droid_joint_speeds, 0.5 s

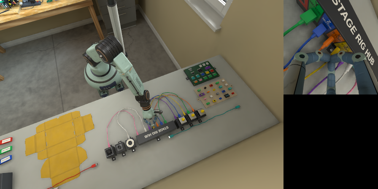R joints -26 35 113 59 -18 30, 534 213 35, 59 4 -80, 32 -93 19, 0, tips 0 -9 133, 5 3 131, -7 6 134. Torso joints 282. Base. Camera 742 89 1019, -42 13 -90, 38 92 -4

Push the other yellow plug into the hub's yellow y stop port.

[0.01, 0.01, -0.03, 0.04, 0.01, -0.05, 0.91, 0.000, 0.000, 0.000, 0.000, 0.000, 0.000, 0.000, 0.000, 0.000, 0.000, 0.000, 0.000, 0.000]
